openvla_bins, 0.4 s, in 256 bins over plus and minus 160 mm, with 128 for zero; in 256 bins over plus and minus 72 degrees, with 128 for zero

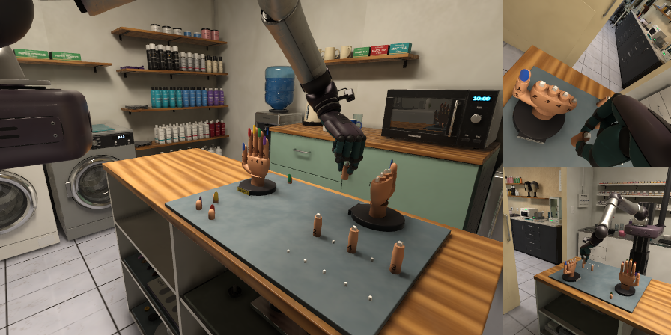R 231 0 648, 0 96 29, 49 25 -83, 2, tips 15 34 124, 16 59 126, 6 44 69, -10 40 61, -21 40 55. Base. Camera 333, 0 -96 -29

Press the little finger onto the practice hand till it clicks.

167 109 100 128 137 131 0 128 128 128 128 128 128 128 128 126 128 128 126 127 128 126 128 128 128
